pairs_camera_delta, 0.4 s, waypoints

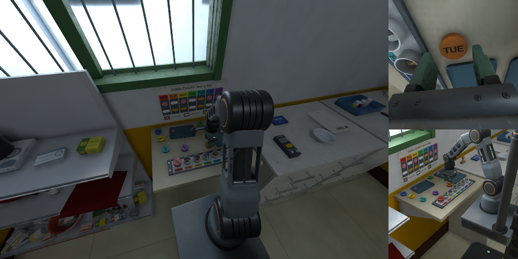R 92 67 770, 0 69 72, -22 -70 68, 55. Base. Camera 649, 0 -69 -72

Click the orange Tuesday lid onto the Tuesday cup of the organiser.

position x=+0 y=+22 z=+24 rotation rx=-0.1 ry=+0.2 rz=+0.2 grip=-40 | base forward=+0 left=+0 turn_left=+0.0
